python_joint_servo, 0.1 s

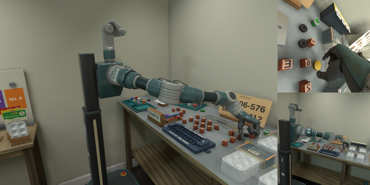R joints 67 73 -79 68 -131 56 -142, 539 -641 35, -18 -27 -95, 82 -57 0, 23, tips 15 20 125, 15 73 125, 6 43 74, -10 40 66, -21 39 59. Torso joints 636. Base. Camera -270 -1091 488, 42 87 -25, 90 -44 -4
arm.servo_j([1.178, 1.276, -1.377, 1.181, -2.282, 0.984, -2.474])
arm.gripper.move(0.023)
arm.move_thumb(0.015, 0.020, 0.125)
arm.move_index(0.015, 0.073, 0.125)
arm.move_middle(0.006, 0.043, 0.074)
arm.move_ring(-0.010, 0.040, 0.066)
arm.move_little(-0.021, 0.039, 0.059)
torso.move(0.636)
base.move(0.000, 0.000, 0.000)

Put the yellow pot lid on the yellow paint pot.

arm.servo_j([1.142, 1.261, -1.388, 1.163, -2.303, 0.942, -2.436])
arm.gripper.move(0.024)
arm.move_index(0.015, 0.073, 0.126)
arm.move_middle(0.007, 0.043, 0.073)
arm.move_ring(-0.010, 0.040, 0.065)
